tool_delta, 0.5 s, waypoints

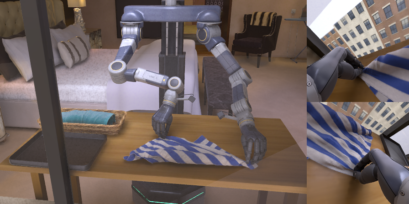R 44 602 1127, -1 100 -2, -57 -2 -82, 0, tips 15 38 123, 18 52 125, 5 50 125, -12 47 122, -28 49 109. L 354 590 901, -7 89 -45, -14 44 89, 0, tips 14 -40 124, 24 -48 125, 4 -50 126, -13 -47 121, -28 -49 109. Base. Camera 617, 0 36 93, 100 1 0

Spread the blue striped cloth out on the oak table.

R500506481500501499500t504527488i502482492m500491496r500501500l500501500 L501491483484495500500t504471486i495515492m500509495l501500500 B500500500
